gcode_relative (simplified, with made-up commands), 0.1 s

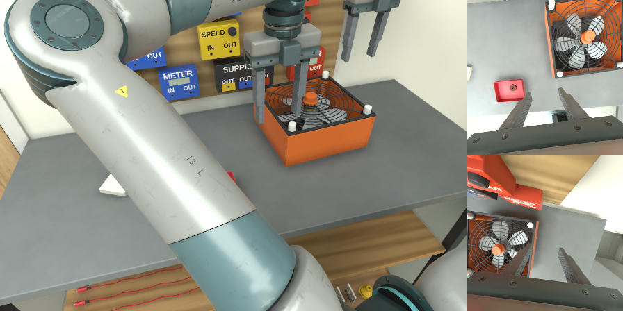R 712 -160 190, 3 0 -100, 5 -100 0, 70. L 508 150 191, 1 0 -100, 5 -100 0, 70. Base. Camera 3 355 546, 74 -15 -66, -24 -97 -5

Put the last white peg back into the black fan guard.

T1 G91 G1 X-5.2 Y-4.9 Z0.8
T2 G91 G1 X-4.4 Y4.8 Z0.5
